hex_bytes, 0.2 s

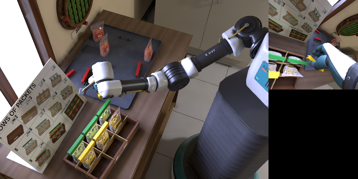R -136 1040 718, 28 96 -6, -65 24 72, 8, tips 17 36 125, 22 61 124, 2 58 121, -10 40 66, -22 39 59. Base. Camera 2044, 0 82 58, 100 0 0

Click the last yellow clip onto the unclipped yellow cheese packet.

7FE804800800800800FF08008008008008008008008008008008008008008008006B3668912
